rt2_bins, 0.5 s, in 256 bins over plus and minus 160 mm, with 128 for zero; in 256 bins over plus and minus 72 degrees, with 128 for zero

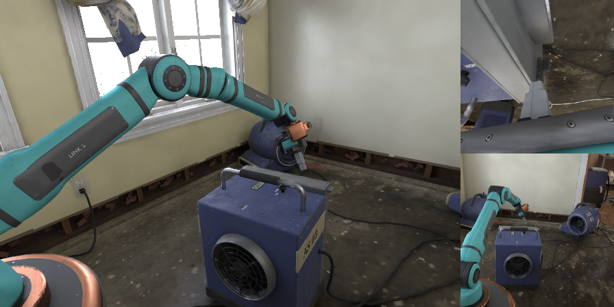R 1070 -214 518, -10 -48 -87, 99 7 -16, 0. Camera 148 -731 983, 66 66 -35, 69 -72 -6

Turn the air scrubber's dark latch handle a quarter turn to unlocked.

0 129 108 98 128 128 128 255
